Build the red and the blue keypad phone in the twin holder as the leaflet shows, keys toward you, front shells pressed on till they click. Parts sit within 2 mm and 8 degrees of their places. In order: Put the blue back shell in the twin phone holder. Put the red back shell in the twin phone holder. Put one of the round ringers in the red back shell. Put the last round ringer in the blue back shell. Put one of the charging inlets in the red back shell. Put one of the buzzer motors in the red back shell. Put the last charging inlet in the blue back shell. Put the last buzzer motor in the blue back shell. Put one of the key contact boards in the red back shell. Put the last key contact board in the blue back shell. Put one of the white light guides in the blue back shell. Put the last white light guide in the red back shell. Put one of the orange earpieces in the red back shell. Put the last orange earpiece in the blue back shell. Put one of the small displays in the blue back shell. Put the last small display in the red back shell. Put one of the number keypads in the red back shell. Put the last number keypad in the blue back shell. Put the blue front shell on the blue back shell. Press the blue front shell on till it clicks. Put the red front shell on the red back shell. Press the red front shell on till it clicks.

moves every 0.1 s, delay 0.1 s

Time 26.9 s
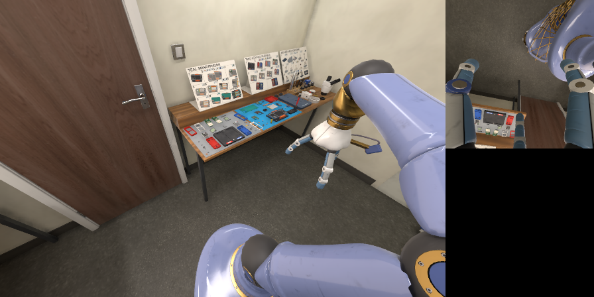C544 R572589328499600500405499467142t500418647i571541647m429541647e551538250

hold
B502498501
B506494503
B512487506
B518480508
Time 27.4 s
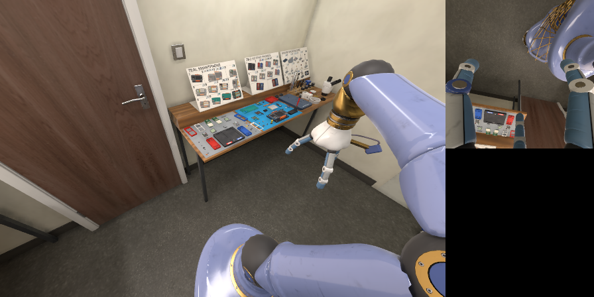C544 R572589328499600501405499467142t500418647i571541647m429541647e551538250

B524474511
B530468514
B535464517
B539459519
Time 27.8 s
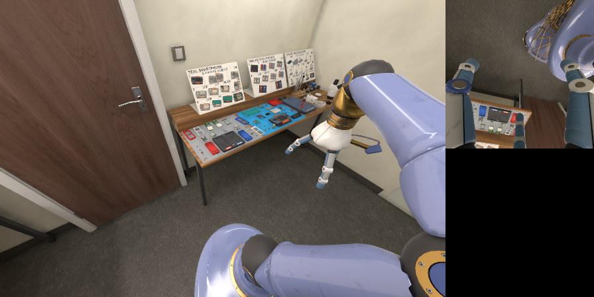C543 R572589328499600501406500467142t500418647i571541647m429541647e550538248

B542455520
B545452521
B549449522
B550448523
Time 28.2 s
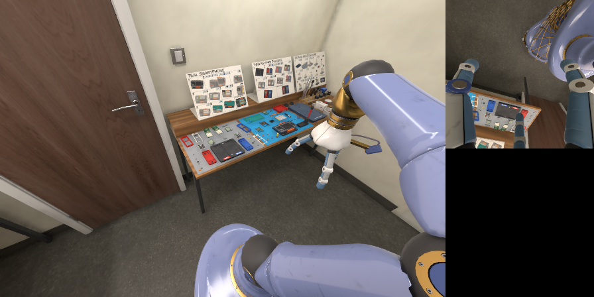C544 R572589328499600500405499467142t500418647i571541647m429541647e549539247

B550448524
B549449523
B548450522
B546451522
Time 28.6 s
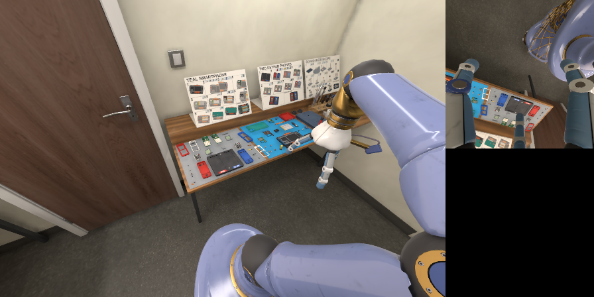C544 R572589328499600500406499467142t500418647i571541647m429541647e549538247

B544454521
B539458518
B535463516
B531467515
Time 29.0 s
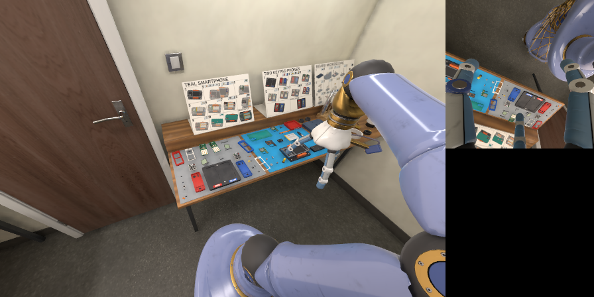C544 R572589328499600500406499467142t500418647i571541647m429541647e550538248

B525474512
B519479509
B513486506
B507492503
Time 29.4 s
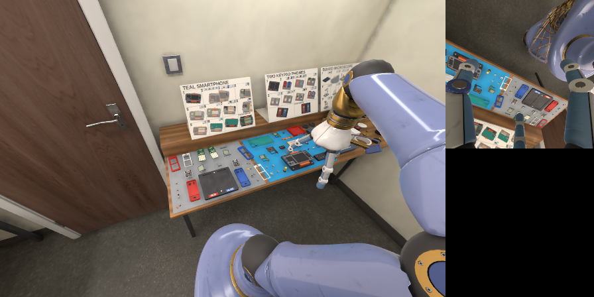C544 R572589328499600500406499467142t500418647i571541647m429541647e550538249

hold
hold
hold
hold
hold
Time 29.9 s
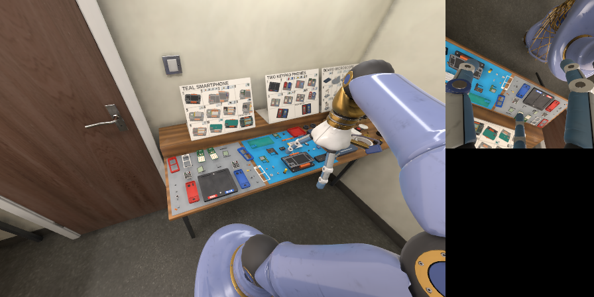C544 R572589328499600500406499467142t500418647i571541647m429541647e551538250

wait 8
R499501501500501500500
R495506503500504500500t500506500i495497500m505497500
R491511505500509500500t500512500i490494500m510494500
R488515507500512500500t500511500i490494500m510494500
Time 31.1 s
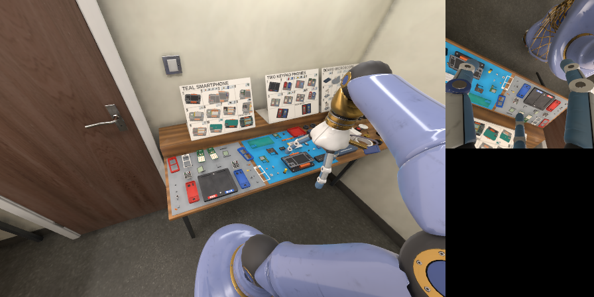C544 R571590329499600500405499470142t500420647i570540647m430540647e551538251

R486518509500514500500t500509499i491495499m509495499
R484520510500515500500t500506500i491495500m509495500
R482522511500517500500t500505500i490495500m510495500
R481524512500519500500t500506500i490494500m510494500
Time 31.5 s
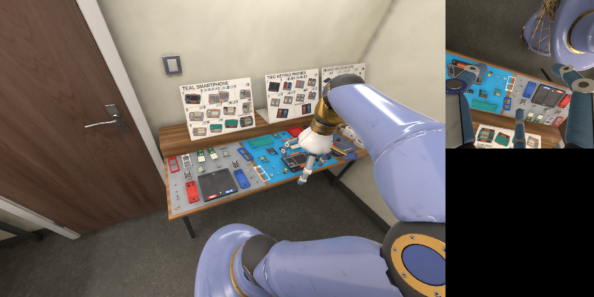C544 R565598332499600500401499489116t500433647i557533647m443533647e547537253

R481524512501519500500t500507500i490494500m510494500
R481524511501519500500t500508500i490494500m510494500
R481524511501518500500t500508500i490494499m510494499
R481524512500518500500t500508500i490494495m510494495
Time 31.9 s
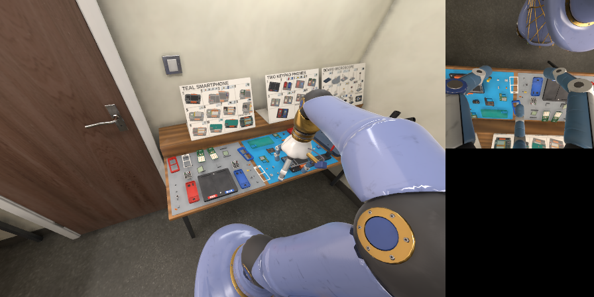C544 R557608337500600500401500517092t500441647i545526647m455526647e542535258

R481524512500519500500t500508500i496498499m504498499
R481524512501519500500t500509500i496498497m504498497
R480524511501518500500t500510496
R480523511501518501500t500503499i494496497m506496497
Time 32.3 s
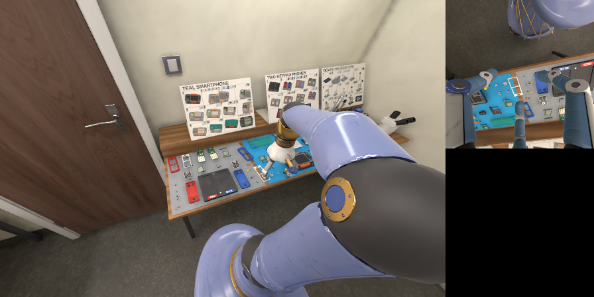C544 R549619342500600500410500543073t500451647i536521644m464521644e536533265

R481523512501518501500t500515497i482489492m518489492
R482524512501518500500t500504499i498499499m502499499
R481524512500519500500t500513496i491495497m509495497
R480524512500519500500t500496498i510506503m490506503
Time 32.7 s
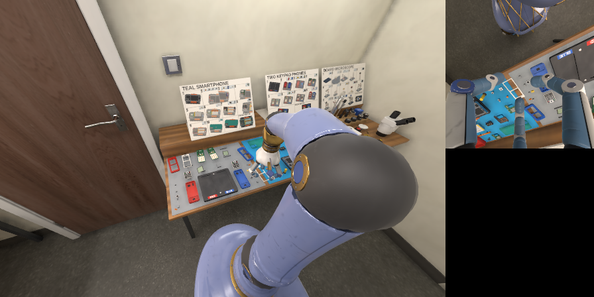C544 R541629347500600500424500565045t500464644i524514639m476514639e531532274

R481523511501518500500
R482523511501518500500
R482522511501517500500
R484520510501515500500
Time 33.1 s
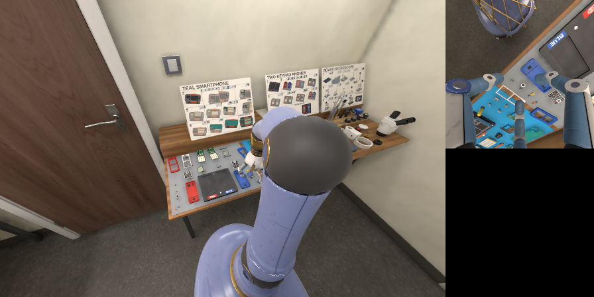C544 R533638351500600500443501582058t500462642i532518641m468518641e524533284

R487517508501513501500
R489513507501511501500
R491510505500508500500
R495506503500504500500
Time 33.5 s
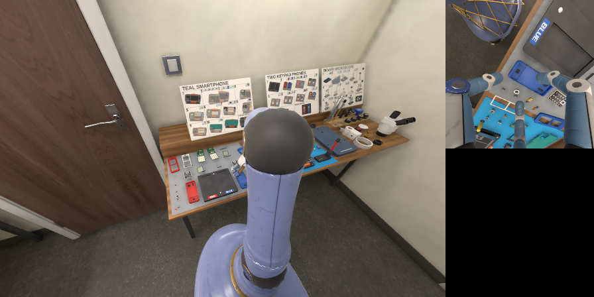C544 R526647356500600500463500593063t500460642i534519642m466519642e518535291

hold
hold
hold
R501512500
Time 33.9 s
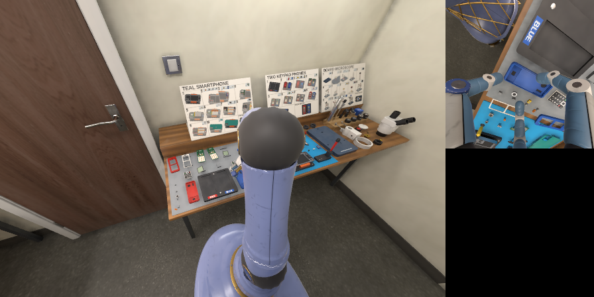C544 R525648356500600500467500594063t500460642i534519642m466519642e517536293

R502524500500501500500
R502527500
R501522499
R500513500
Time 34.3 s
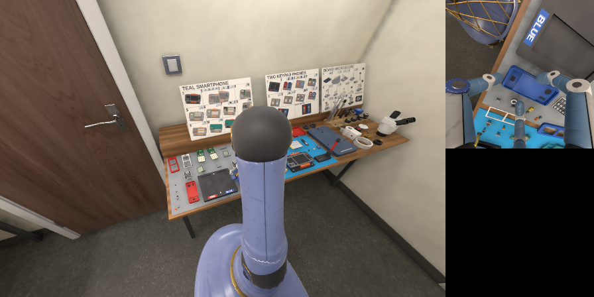C544 R526656356500600499468501595063t500460642i534519642m466519642e515538298

R500505500
Ri503501501
Ri504501501
Rt500502498i500499497m502499497
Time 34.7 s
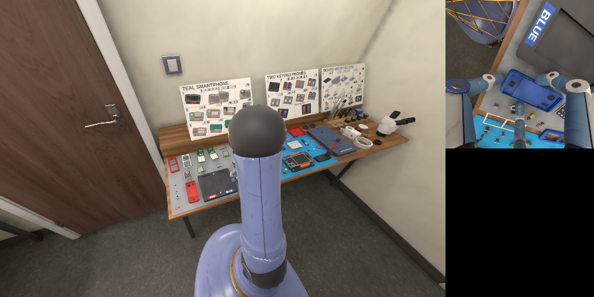C544 R526659357500600500468500595061t500461642i532519641m466520641e514539300

Rt500505494i498498495m504498494
Rt500505498i499498500m503498500
Rt500504499i496497500m505497500
Rt500502501
Rt500503499i496497498m505497498
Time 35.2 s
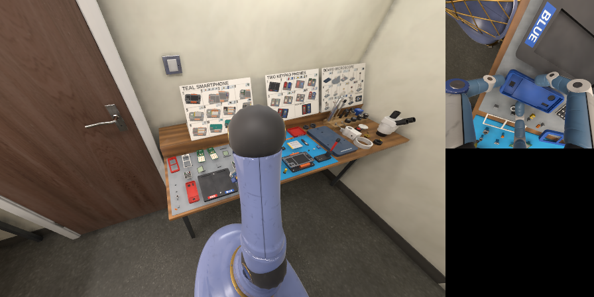C544 R526659356500600500468500595055t500465639i530518639m469518639e514539301

hold
hold
R500499500i497499499
R500496500
R500491500m504499499
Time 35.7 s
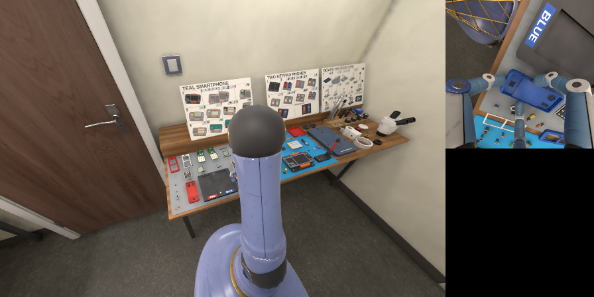C544 R526659356500600500467500595052t500466638i530517638m470517639e514539300

R500487500t500501500i496499499
R500486501
R500491501
hold
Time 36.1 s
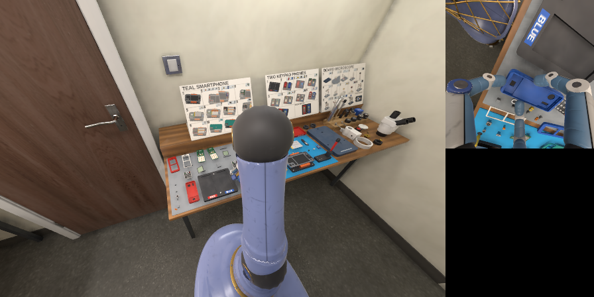C544 R526654356500600500467500595052t500466638i530517638m470517639e515537297

hold
R497491499
R492483498
R478485496499499500500
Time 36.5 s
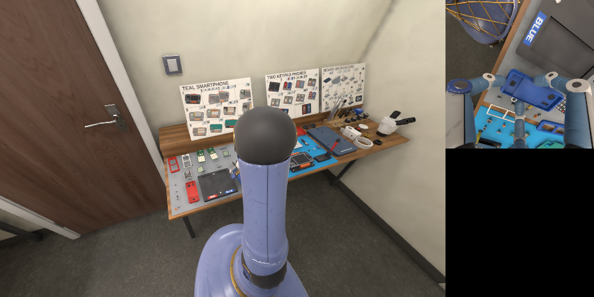C544 R525651356500600500467500595052t500466638i530517638m470517639e516537296

R464494494497499500500
R458502493497499500500
R462506493497500500500m504500499
R472508495498500500500
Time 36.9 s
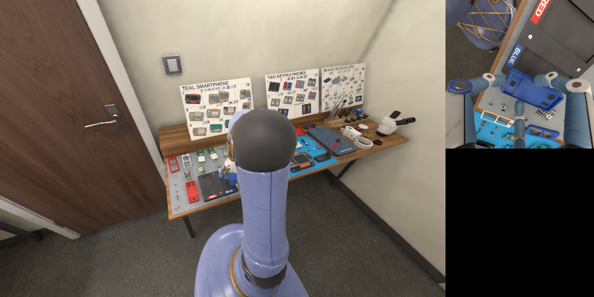C544 R511650353501600497466503594052t500466638i530517638m470517639e514536292

R482508497
R491505498i495500499
hold
R500500500
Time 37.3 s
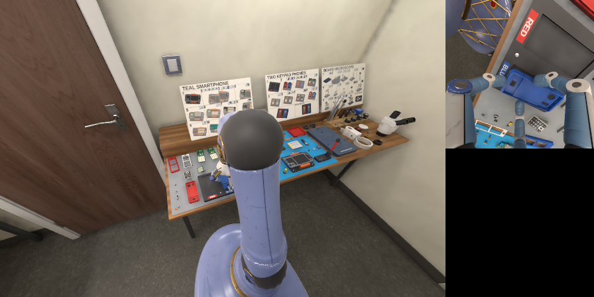C544 R504652352501600495466505594052t500467638i530517638m470517639e511537294

Ri497498499m503498499
hold
R501502500500499502500
R502504500500499504500t500502498i496498498m504498498
R501505500500500505500
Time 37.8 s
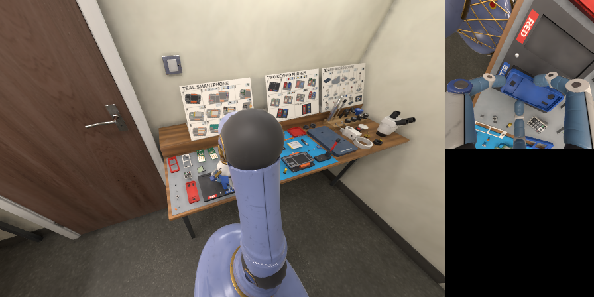C544 R504653352499600495466504594052t500467638i530517638m470516639e511537294

R501506500500500504500e498501503
R500504499500501503500
R500502499500502501500m505499498
R500500500500502500500
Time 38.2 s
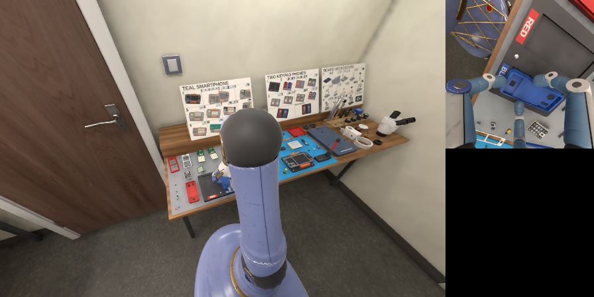C544 R504655352494600495467502594051t500467637i530516638m470516638e511538295

R500500500500502498500i495499498
R500500501500501497500
R499500501501500495500t500501500
R499500501501499495500
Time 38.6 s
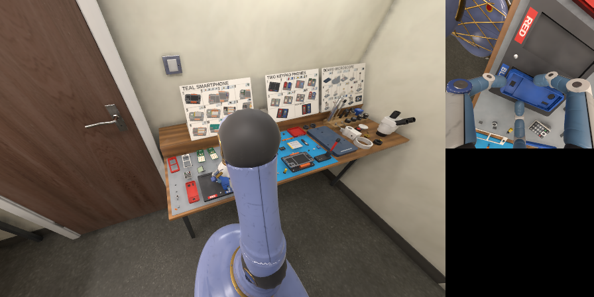C544 R504655352497600495468503595051t500467637i530516638m470517638e510538295

R499500501500499496500
hold
R500500501499499499500
R500500500
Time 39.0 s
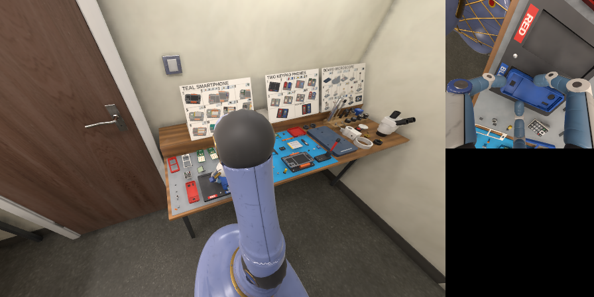C544 R504655352502600495468505594051t500467637i530516638m470516638e508538295

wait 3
Ri497500499m502500499
Rt500499500i499500500m501500500
Rt500499501i501500501m499500501
Rt500498503i502501503m498501503
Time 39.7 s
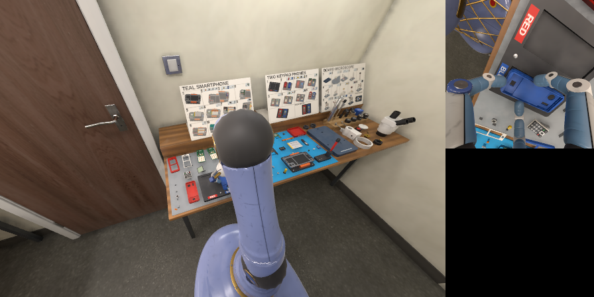C544 R504655352502600495467506594052t500467637i530517638m470516638e508538296

Rt500497504i503501503m498501503
Ri502502502m498502502
Rt500498501
Rt500498499i501501500m499502500
R500497500501500500500i501501500
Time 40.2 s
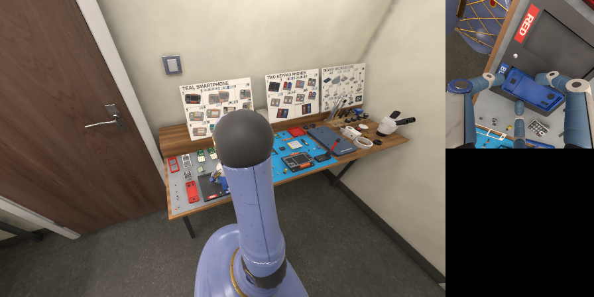C544 R504655352502600495467505594058t500463641i532519641m467518641e508538296

R500493500502500500500t500498500m499501500
R500489500503500501500
R500488500503500502500
R500490499503500501500
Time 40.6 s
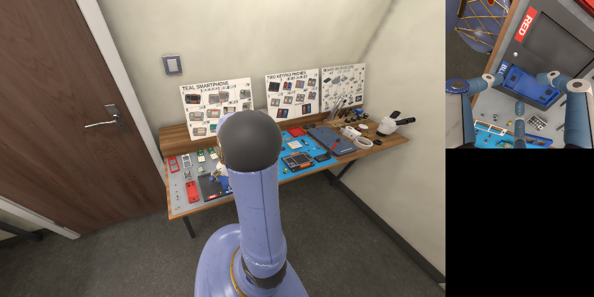C544 R504652353501600498467502594061t500461641i533519641m467519641e510537293

R500494499
hold
hold
hold
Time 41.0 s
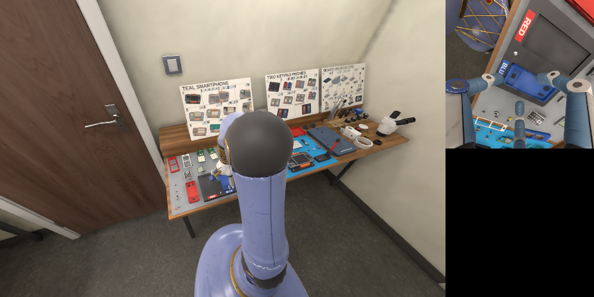C544 R504650352500600500467500594061t500461641i533519641m467519641e512536290

R490497496t500499501i501501501m499501501
R478494492
R465493487
R457496483
R453498481
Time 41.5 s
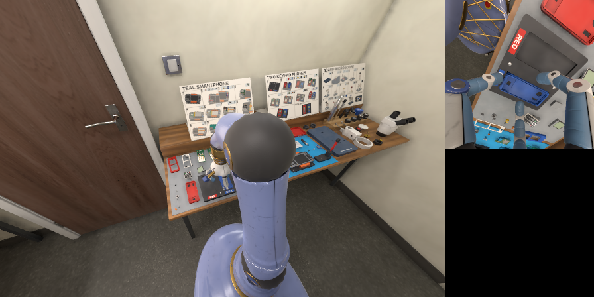C544 R495648349501600500467500594064t500460642i534520642m466520642e512535287

R452499481
R453500482
R456501483
R465502486
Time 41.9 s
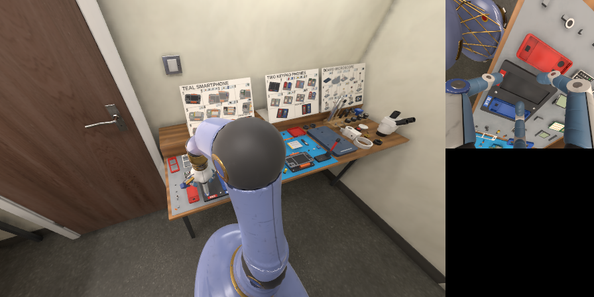C544 R476648341501600500467500594064t500460642i534520642m466520642e508536285

R476502491
R488501495
hold
hold
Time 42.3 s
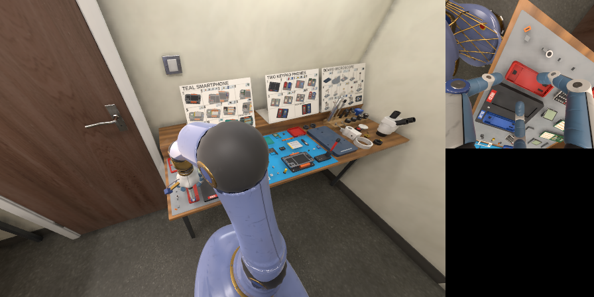C544 R465648337501600500467501594064t500460642i534520642m466520642e503537285

hold
hold
hold
R501499501
hold
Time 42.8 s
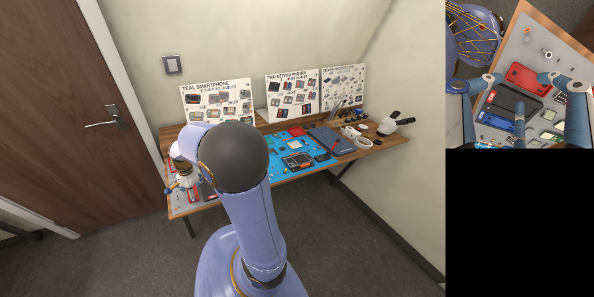C544 R465648337500600500467500594064t500460642i534520642m466520642e503537285

R500500501
hold
hold
R500510500
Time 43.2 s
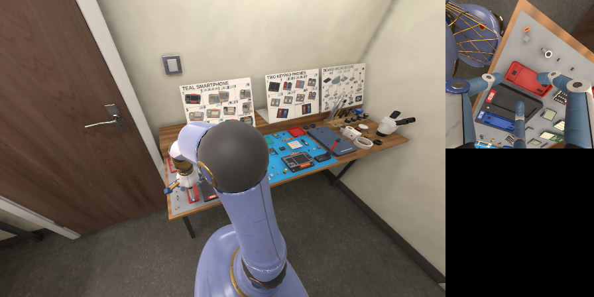C544 R465648337500600500467500594064t500460642i534520642m466520642e503537285

R499521500
R499524500
R499521500
R498512499
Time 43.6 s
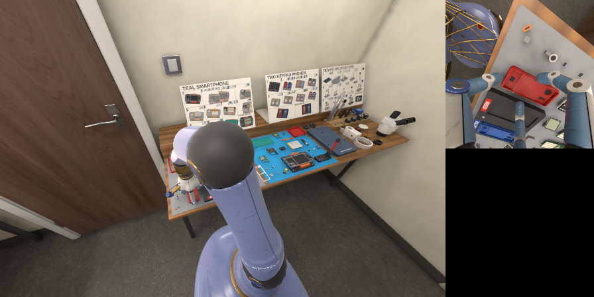C544 R464655337501600500467501594064t500460642i534520642m466520642e499539288

R496505498
R495501498
R495501499m499500500e496501497
R498502500e496501498
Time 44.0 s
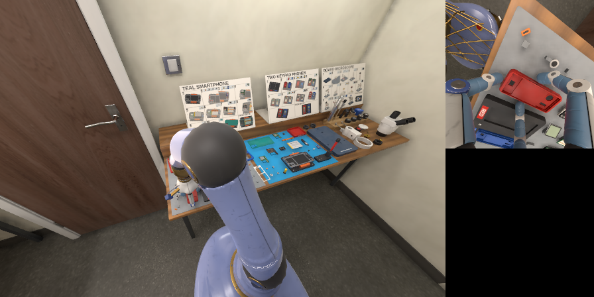C544 R462658336501600500467500594064t500460642i534520642m466520642e497540289

R502503500
hold
R502503500500500500500
hold
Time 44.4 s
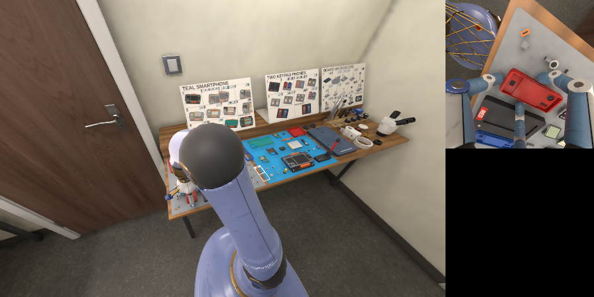C544 R463659337500600500467500594064t500460642i535520641m465520642e496540289

Ri499499501
Rt500502499i496498497m503498497
Rt500505494i494497494m505497494
Rt500505498i495497499m503498499
Rt500505499i495497500m505497500
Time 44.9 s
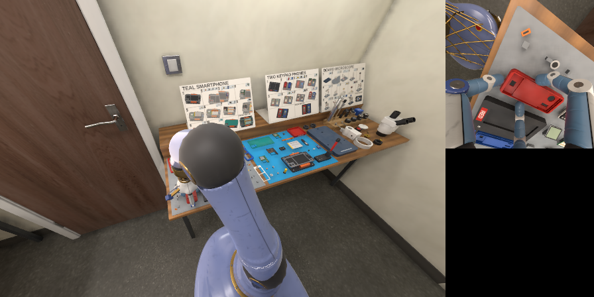C544 R463659336500600500467500594056t500464638i531518638m469518638e496540289

Rt500503501
Rt500503499i495497499m505497499
hold
hold
R500500500
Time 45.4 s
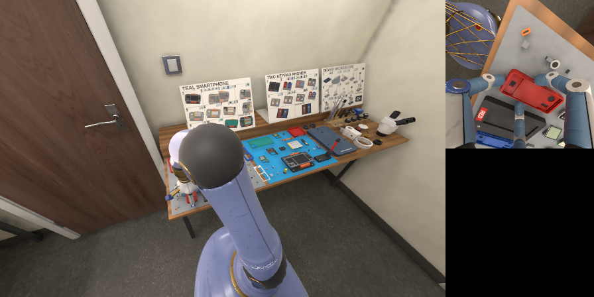C544 R463659337500600500467500594054t500465639i531517639m469517639e496540289

R500496500
R500491500m505499499
R500487500i495498498m505499498
R500486501t500502499m504499498
R500491500
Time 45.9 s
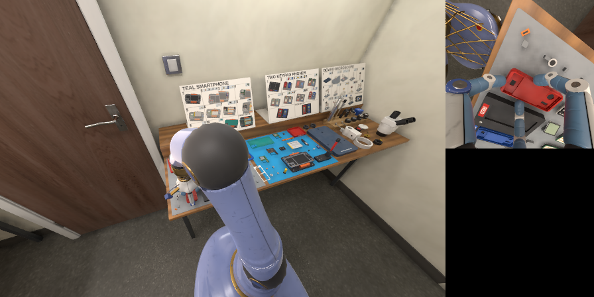C544 R463657336500600500467500594052t500466638i530516639m470516639e498539287

R500497500t500501499i496499498
hold
hold
R503491501
